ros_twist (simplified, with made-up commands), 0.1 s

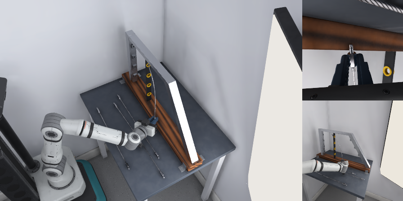R 637 -116 59, 83 48 -30, -54 83 -16, 12. Base. Camera 194 -910 1322, 30 56 -77, 88 -48 -1

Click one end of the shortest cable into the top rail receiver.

twist: {linear: {x: 0.004, y: -0.019, z: 0.049}, angular: {x: -0.15, y: -0.04, z: -0.21}}
gripper: {position: 0.000}
cmd_vel: {linear: {x: 0.000, y: 0.000}, angular: {z: 0.00}}
